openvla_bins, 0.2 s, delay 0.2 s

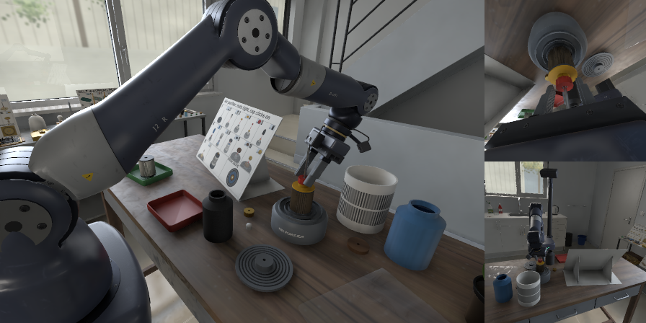R 159 39 617, -48 84 25, 21 39 -90, 43. Base. Camera 438, 3 -92 -40

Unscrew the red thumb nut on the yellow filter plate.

128 128 129 126 211 162 100 128 128 128
